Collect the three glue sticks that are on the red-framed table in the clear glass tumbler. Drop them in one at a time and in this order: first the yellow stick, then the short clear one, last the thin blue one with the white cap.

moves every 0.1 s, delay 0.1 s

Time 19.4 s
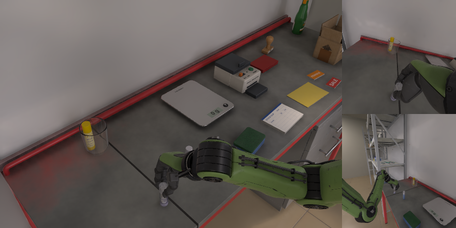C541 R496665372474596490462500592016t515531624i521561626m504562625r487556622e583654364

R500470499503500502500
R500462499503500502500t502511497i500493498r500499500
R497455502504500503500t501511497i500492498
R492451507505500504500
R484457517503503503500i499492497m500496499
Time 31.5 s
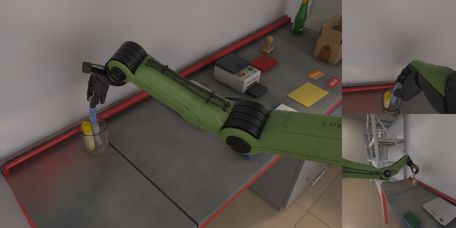C541 R448634419461592492473497596010t515535624i521561625m504559625r487555622e539613370

R500507500501499499500
R500516500501497497500
R500526500502496496500
R500530500503495496500
R501530499503494495500
R501525499503494496500
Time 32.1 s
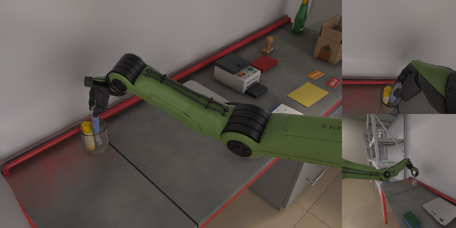C541 R449646419467594492466496594010t515535624i521561625m504559625r487555622e540616369

R500517499502496498500
R500510500501498498500t501510497i499493498m501497499
R500505500t500503499i500498499m500499499
R500503499t500499500i500501500m500501500r500501500
Rt500498500i500502500m500502500r500503500
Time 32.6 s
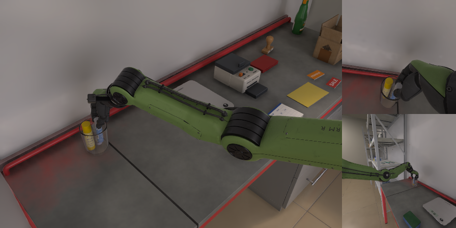C541 R449654419471596493460495592012t515534624i521562625m504560625r487555622e540616368

R500500500t500497500i500503500m500503500r500504500
Rt500496500i500504500m500504500r500505500
Rt500493500i500507500m500508500r500508499
Rt500494500i500504500m500506500r500509499
Rr500509500
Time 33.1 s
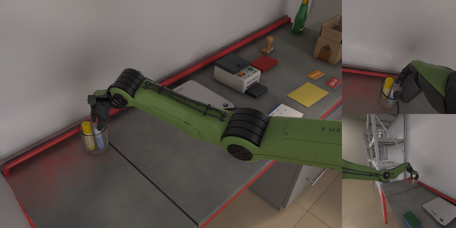C541 R449654419471596493461495592025t515528624i521568625m504566625r487562621e540617368

Rt500498500
hold
R500499500
R500492500501499500500
R500483499t500497500i500502500m500503500r500502500
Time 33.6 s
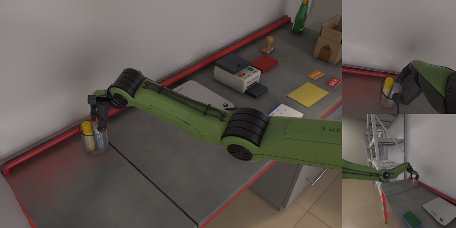C541 R449653419471596493460495592029t515525624i521569625m504568625r487570622e540616368

R503473498501500500500t500489500i500510500m500511500r500511500
R507465497502501500500t500481500i500518500m500517500r500517500
R516463494501502499500t500476500i500524500m500520501r500524500
R525465490501504497500t501477500i500524500m500524501r500524500
R529471487501505497500t501482499i500517499m500521500r500517500
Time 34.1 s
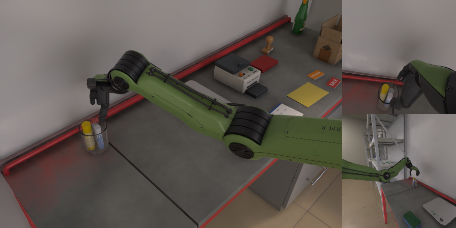C541 R454637417472596496462493592071t515503625i521591626m504588626r487591622e543618371

R529478487500505497500t500488498r500509499
R524484490500504498500i500504499r500505499
R518488492501503499500
R511493495
Rr500501500
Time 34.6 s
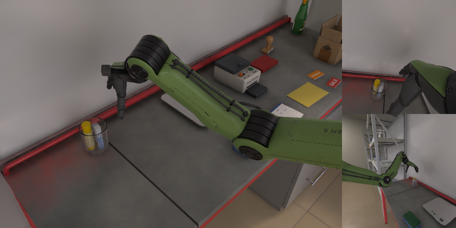C541 R467626411474597500469492595096t515488623i521605624m504606625r487606621e548623374

hold
hold
hold
hold
hold
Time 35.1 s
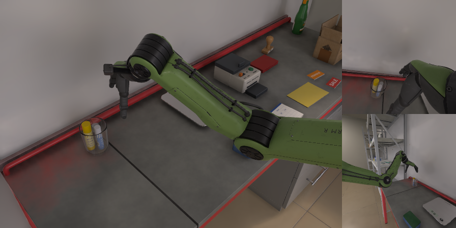C541 R467626411475597500469492595096t515487623i521606624m504606625r487607621e548622374

R500500499
hold
hold
hold
hold
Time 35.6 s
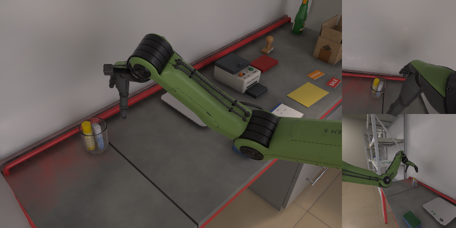C541 R467626411475597500469492595096t515487623i521606624m504606625r487607621e548623374

done
